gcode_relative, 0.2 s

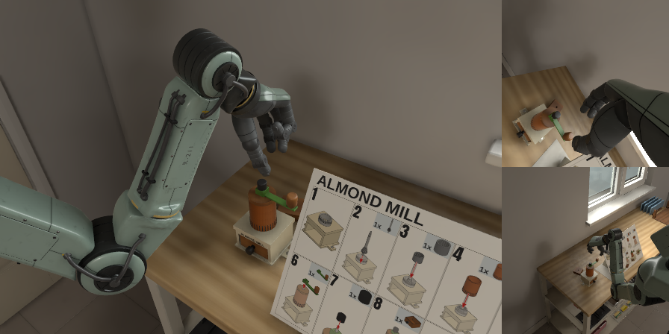R 552 -301 279, 4 -24 -97, 99 17 0, 50, tips 19 21 149, 31 91 150, 8 91 150, -13 48 80. Camera 24 -589 727, 66 42 -62, 49 -87 -6

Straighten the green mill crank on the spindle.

M2
